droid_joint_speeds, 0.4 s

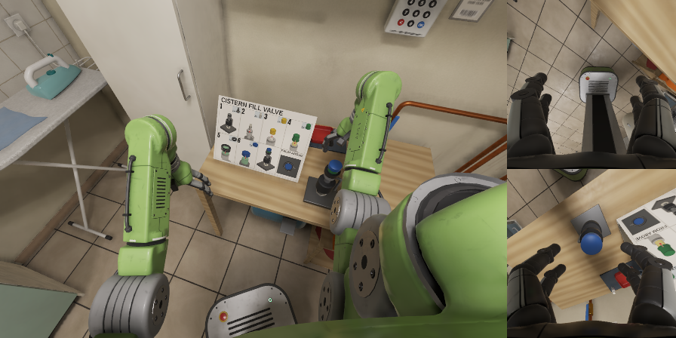R joints 33 -10 87 40 110 159 49, 444 -434 275, 0 0 -100, 88 47 0, 89, tips 18 -54 147, 18 51 147, -18 51 147, -18 -51 147. L joints -16 -25 93 50 106 163 -147, 450 89 266, 0 0 -100, 0 -100 0, 126, tips 18 74 147, 18 -74 147, -18 -74 147, -18 74 147. Torso joints 754. Base. Camera 101 -22 840, 54 -16 -82, -29 -96 0

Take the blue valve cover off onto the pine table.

[0.01, -0.02, -0.06, 0.10, 0.00, 0.00, 0.11, 0.38, 0.000, 0.015, -0.001, 0.000, 0.010, -0.001, 0.000, 0.010, -0.001, 0.000, -0.010, -0.001, 0.00, 0.00, 0.00, 0.00, 0.00, 0.00, 0.00, 0.00, 0.000, 0.000, 0.000, 0.000, 0.000, 0.000, 0.000, 0.000, 0.000, 0.000, 0.000, 0.000, 0.000, 0.000, 0.000, 0.000]
